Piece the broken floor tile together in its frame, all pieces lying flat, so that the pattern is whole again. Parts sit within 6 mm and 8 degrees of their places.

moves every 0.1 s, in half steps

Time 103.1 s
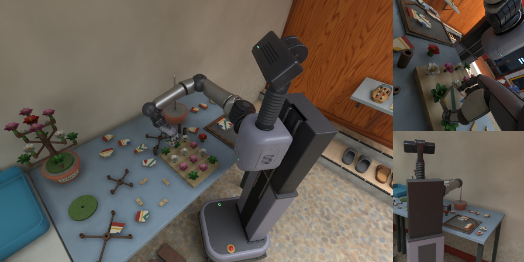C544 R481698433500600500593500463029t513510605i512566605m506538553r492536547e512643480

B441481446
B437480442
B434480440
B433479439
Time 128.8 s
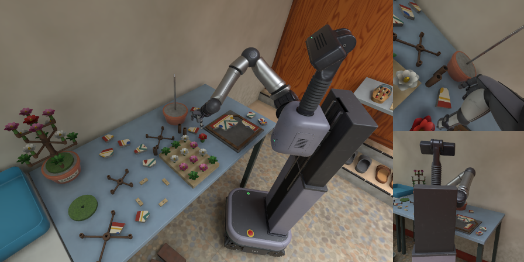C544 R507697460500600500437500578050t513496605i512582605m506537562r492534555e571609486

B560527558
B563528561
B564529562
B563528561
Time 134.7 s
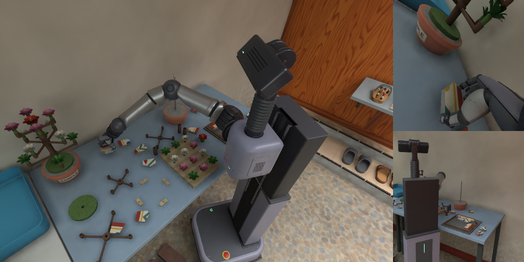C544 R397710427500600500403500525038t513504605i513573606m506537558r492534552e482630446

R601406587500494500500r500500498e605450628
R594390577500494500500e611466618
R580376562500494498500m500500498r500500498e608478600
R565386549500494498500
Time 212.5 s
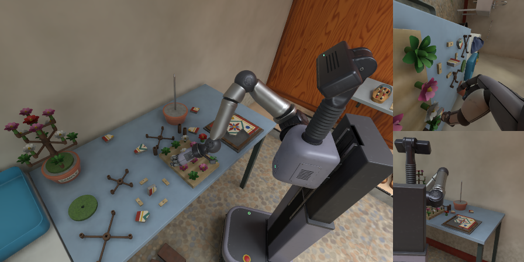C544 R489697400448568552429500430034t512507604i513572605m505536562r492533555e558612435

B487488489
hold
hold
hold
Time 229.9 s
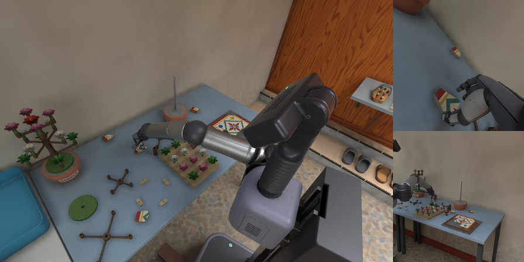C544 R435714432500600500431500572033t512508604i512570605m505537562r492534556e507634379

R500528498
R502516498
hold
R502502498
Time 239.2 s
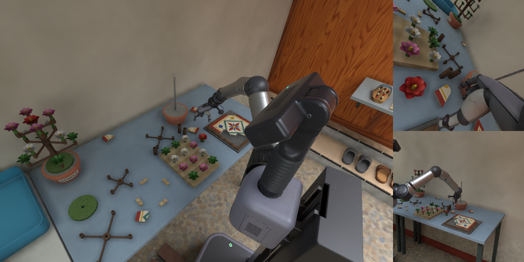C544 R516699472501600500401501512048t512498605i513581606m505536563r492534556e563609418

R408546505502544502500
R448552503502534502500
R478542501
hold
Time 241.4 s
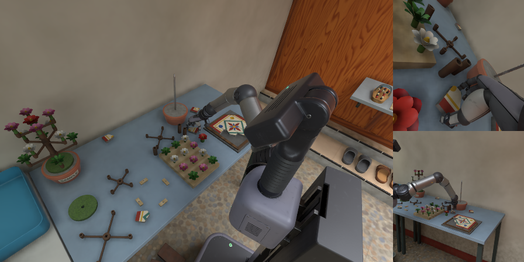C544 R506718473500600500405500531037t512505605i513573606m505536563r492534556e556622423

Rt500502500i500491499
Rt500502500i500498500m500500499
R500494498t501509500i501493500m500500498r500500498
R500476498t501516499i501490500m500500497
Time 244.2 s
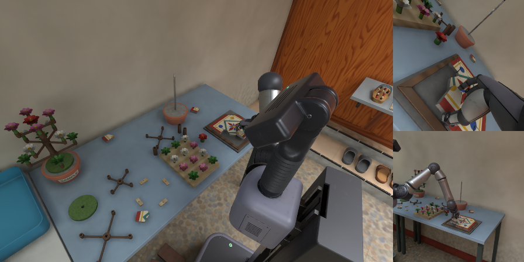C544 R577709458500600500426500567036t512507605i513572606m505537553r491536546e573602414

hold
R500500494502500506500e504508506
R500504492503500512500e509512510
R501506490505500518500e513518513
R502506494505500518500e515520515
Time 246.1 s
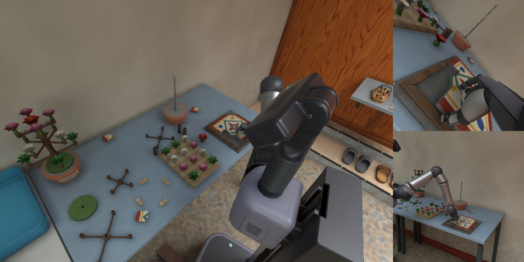C544 R577714458488599503427489567038t513505605i512573605m505537553r491536546e578608418

R500492498t500498500i500503500
R500472498500500500500t501497500i500504500
R498444498t500496500m500500502r500499502
R498406498m500500505r500498505
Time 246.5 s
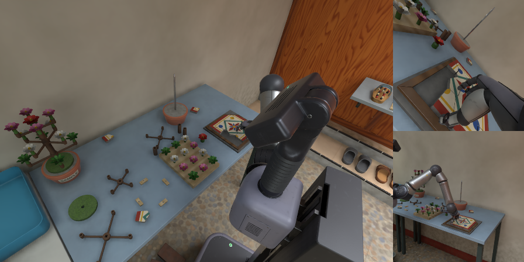C544 R577709458488599503427489567043t513502605i512577606m505537554r491535548e576606416

R496374496r501498506e449432441
R485368489494496500500m500500505r501499505e438434433
R467380476484490501500m500500504r500500504
R440420457470482502500m500499504
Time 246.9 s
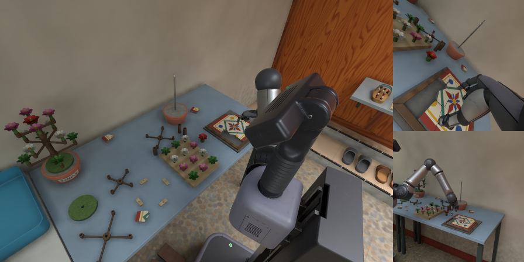C544 R574690456488599499425491565044t513500605i512577605m505537560r492534554e568596407

R419456440458474502500r500500502
R408484425448470501500e433502482
R407496415444466497500e429510488
R413500407442466493500e425516488
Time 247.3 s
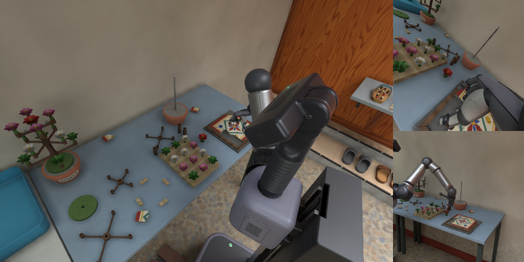C544 R561686444490595471415507553044t513500605i512577605m505536562r492534555e557594402

R418502400441464487500
R428502398441464483500
R438504395443462477500
R448504393444462471500e423528476
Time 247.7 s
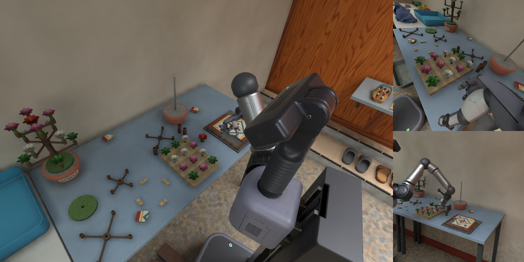C544 R550686428507581442409528529044t513500605i512577605m505536562r492534555e546596399

R456504392446460467500e418532470
R466504392448458461500e414536465
R474506393452456457500e416540459
R482506397457452450500e417542448
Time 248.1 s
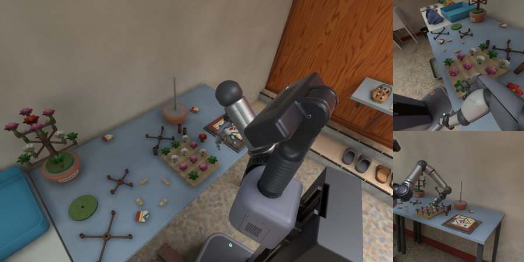C544 R545687411537558427414551497044t513500605i512577605m505536562r492534555e532601394

R489506402463450448500e416546437
R493506408471444444500e420546424
R497506416481440441500e438532421
R498504426491434440500e458514420
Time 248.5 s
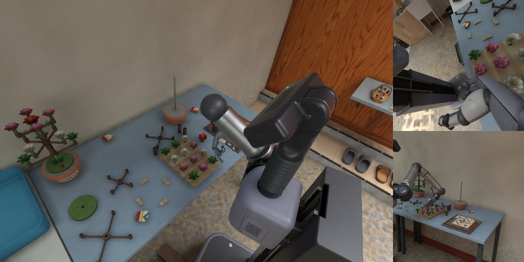C544 R545687397571530437439571465044t513500605i512577605m505536562r492534555e520608383

R496504436503430442500e474500421
R491502450511434453500e484494425
R492502468512454471500
hold
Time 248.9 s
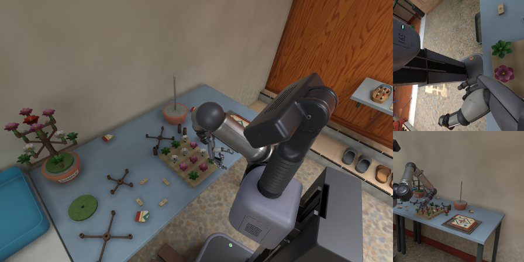C544 R544687391593512465471584453044t513500605i512577605m505536562r492534555e516608372

R498500494
hold
hold
hold
Re511488515
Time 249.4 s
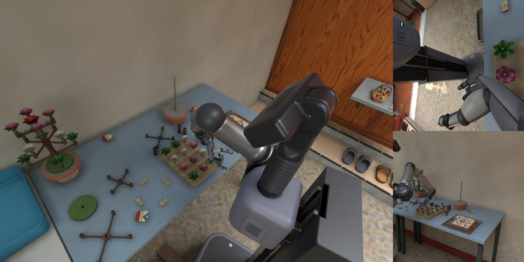C544 R544687390594511467473584453044t513500605i512577605m505536562r492534555e516608370

Re530472542
Re552458567
Re569454584
Re577460594
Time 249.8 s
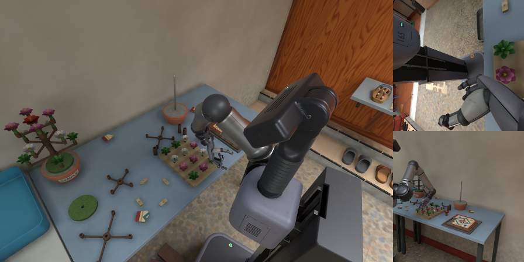C544 R544687390594511466473584453044t513500605i512577605m505536562r492534555e522603378

Re584468598
Re586480597
Re589492597
Re589504595
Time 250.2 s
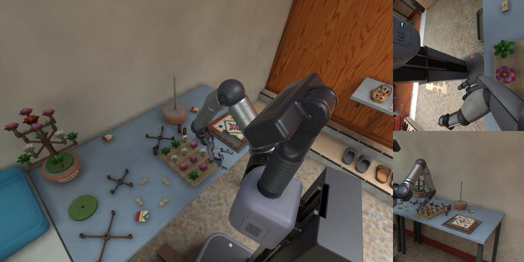C544 R544687390594511466473584453044t513500605i512577605m505536562r492534555e535599393

Re591516595
Re591526593
Re591538589
Re589550585
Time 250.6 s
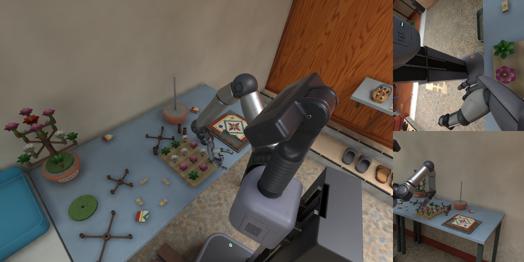C544 R544687390594511467473584453044t513500605i512577605m505536562r492534555e550602408

Re589562579
Re584572573
Re580580566
Re573586558
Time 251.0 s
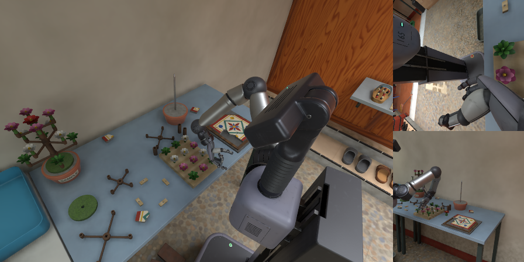C544 R544687390594512467473584453044t513500605i512577605m505536562r492534555e563612420

Re569592550
Re562596543
Re554592533
Re545588526
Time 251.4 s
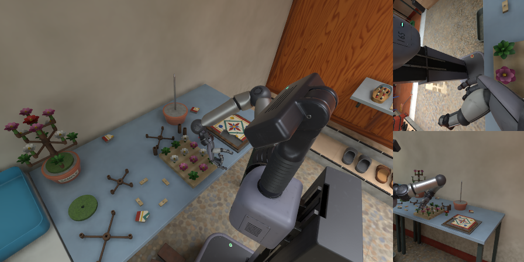C544 R544687390594512467473584453044t513500605i512577605m505536562r492534555e573626427

R496498496500502502500e537574518
R483498485501508510500t500505500i501495500m500500499r500500499e527550511
R464496470499516520500t499501500i501500500m500501500r500500501
R441494451498524534500t500506500i501495500r500500499
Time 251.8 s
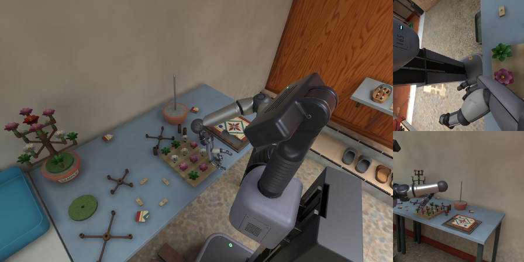C544 R542687389592516464468583454040t513503605i513575606m505536562r492534555e578635429

R420494436499532546500t500501500i499500500m500500501r500500501
R406492427503536556500t500503500i500497500r500500499
R398492422505538560500t500499500i500501500r500500501
R393490420509536562500i500501500
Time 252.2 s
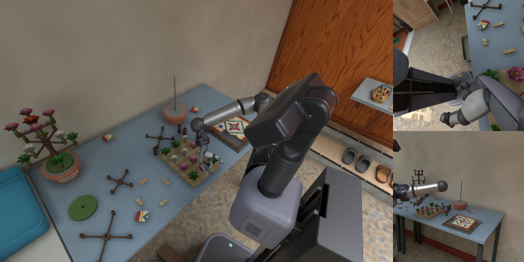C544 R529687378577539449440571463037t513505605i513573606m505537563r492534555e578634429

R391492420513534561500
R390492422519532559500
R386492424523530557500e449458489
R386492424527528555500e431442480
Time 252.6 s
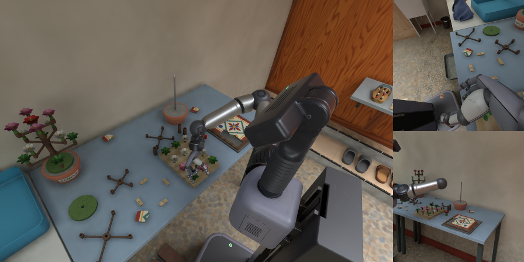C544 R511687367551564443416551482039t513504605i513575606m505536563r492534556e573629428

R384492424531526552500e412422465
R382492424535524548500e393398440
R382494426538522544500e379380409
R380494429540518540500e373376379
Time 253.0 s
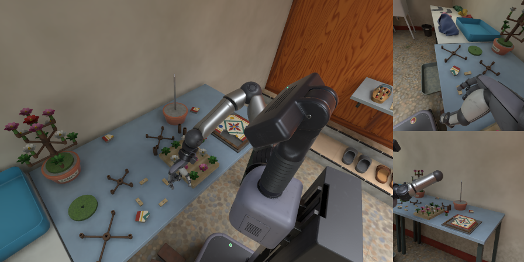C544 R491686356525584452404529502039t513504605i513575606m505536563r492534556e558616421

R380496431544516536500e372398367
R376498433546514532500e376430365
R374504437549514525500e378462363
R374516439551514519500
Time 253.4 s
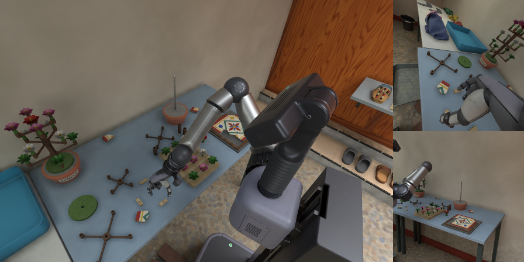C544 R472687347507596473402511514039t513504605i513575606m505536563r492534556e538603401

R385540444549512515500
R409574457543510510500
R438598469532508506500
R467602486
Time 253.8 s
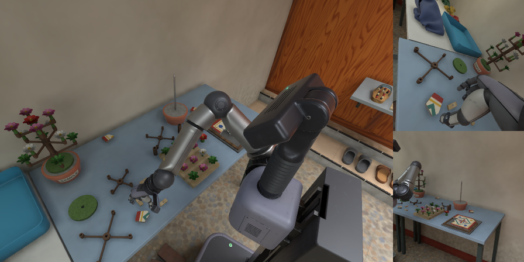C544 R456696341501600496402502521039t513504605i513575606m505536563r492534556e521606381

R486584495
R496552498
R500526500502500502500
hold
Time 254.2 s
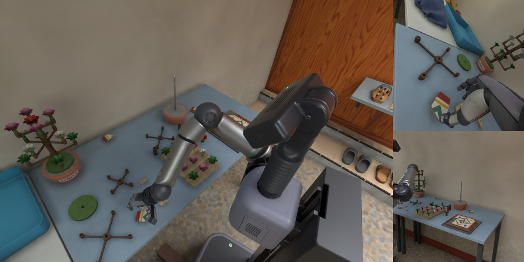C544 R454706340500600500403500522039t513504605i513575606m505536563r492534556e515612376

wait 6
R502498500
hold
hold
hold
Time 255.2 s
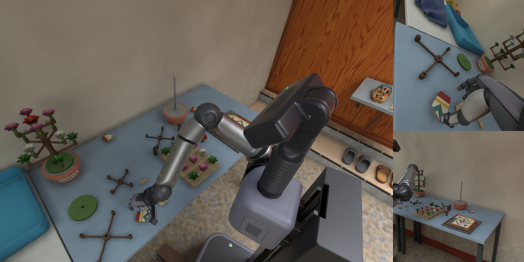C544 R454707340500600500403500522039t513504605i513575606m505536563r492534556e515612376

R500516500
R500534500
R500550500
R500554500
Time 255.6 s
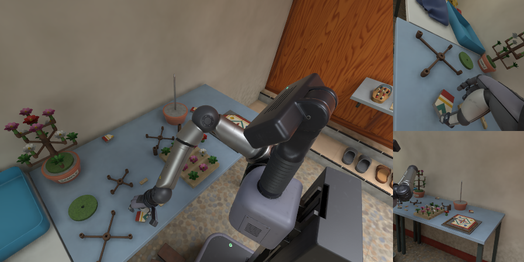C544 R454712340500600500403500522039t513504605i513575606m505536563r492534556e513614376

R500548500
R500538500
R500524498
hold
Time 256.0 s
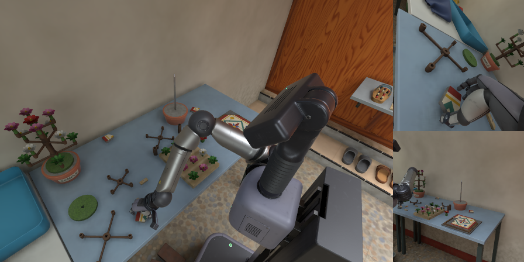C544 R454718341500600500403500522039t513504605i513575606m505536563r492534556e511619375

hold
R502500500
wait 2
Rt500503500i500497500
Rt500511500i500489500
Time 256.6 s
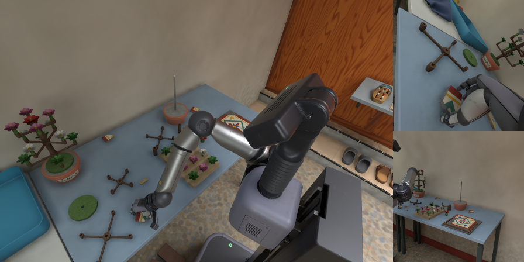C544 R454718341500600500403500522036t513506605i513573606m505536563r492534556e510619375

hold
Rt500510500i500489500
Rt500501500i501498500r500500499
R500496500t500506499i501492499m500500498r500500498
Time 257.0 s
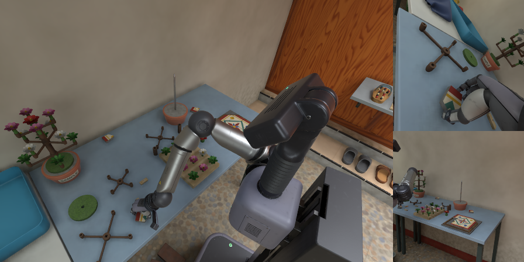C544 R454718341500600500403500522030t513510605i513568606m505536563r492534556e511619375

R500478500t501512498i502487498m500500497r500500497e506488508
R500452500t501514498i501487498e517470509
R500412502t501516498i501485498m500500497r500500498e533444510
R498382508502500500500t501516498i501485497r500500498e547426513
